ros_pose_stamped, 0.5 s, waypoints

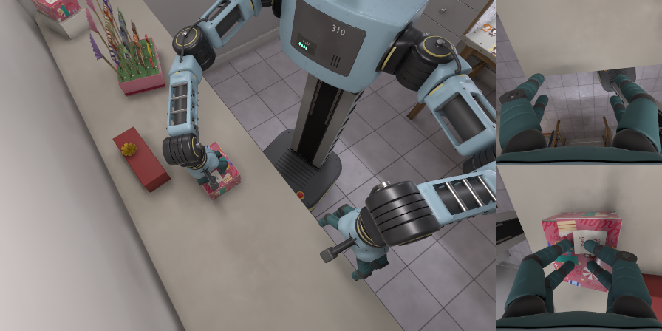R 508 -56 936, -27 0 -96, 93 -27 -26, 16, tips 19 -18 131, 19 14 129, -19 19 131, -19 -15 131. L 487 338 1114, 0 0 -100, -36 -93 0, 100, tips 19 58 131, 19 -58 131, -19 -58 131, -19 58 131. Base. Camera 683 261 1680, -31 -30 -90, -67 75 -2
right_pose: {position: {x: 0.5084, y: -0.0559, z: 0.9357}, orientation: {x: -0.790, y: -0.597, z: 0.108, w: 0.082}}
right_gripper: {position: 0.0164}
right_thumb: {thumb_x: 0.0187, thumb_y: -0.0185, thumb_z: 0.1308}
right_index: {index_x: 0.0186, index_y: 0.0142, index_z: 0.1295}
right_middle: {middle_x: -0.0186, middle_y: 0.0194, middle_z: 0.1311}
right_ring: {ring_x: -0.0186, ring_y: -0.0153, ring_z: 0.1312}
left_pose: {position: {x: 0.4872, y: 0.3383, z: 1.1138}, orientation: {x: 0.983, y: -0.185, z: 0.003, w: 0.001}}
left_gripper: {position: 0.0995}
left_thumb: {thumb_x: 0.0186, thumb_y: 0.0580, thumb_z: 0.1312}
left_index: {index_x: 0.0186, index_y: -0.0577, index_z: 0.1313}
left_middle: {middle_x: -0.0186, middle_y: -0.0578, middle_z: 0.1315}
left_ring: {ring_x: -0.0186, ring_y: 0.0578, ring_z: 0.1312}
base: {forward: 0.0000, left: 0.0000, turn_left: 0.000}

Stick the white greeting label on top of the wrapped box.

right_pose: {position: {x: 0.5022, y: -0.0549, z: 0.9344}, orientation: {x: -0.790, y: -0.597, z: 0.114, w: 0.080}}
right_gripper: {position: 0.0434}
right_thumb: {thumb_x: 0.0187, thumb_y: -0.0184, thumb_z: 0.1311}
right_index: {index_x: 0.0186, index_y: 0.0423, index_z: 0.1333}
right_middle: {middle_x: -0.0186, middle_y: 0.0240, middle_z: 0.1318}
right_ring: {ring_x: -0.0186, ring_y: -0.0182, ring_z: 0.1312}
left_pose: {position: {x: 0.4891, y: 0.3381, z: 1.1128}, orientation: {x: 0.983, y: -0.185, z: 0.002, w: 0.001}}
left_gripper: {position: 0.1000}
left_thumb: {thumb_x: 0.0186, thumb_y: 0.0582, thumb_z: 0.1312}
left_index: {index_x: 0.0186, index_y: -0.0582, index_z: 0.1312}
left_middle: {middle_x: -0.0186, middle_y: -0.0578, middle_z: 0.1313}
left_ring: {ring_x: -0.0186, ring_y: 0.0582, ring_z: 0.1311}
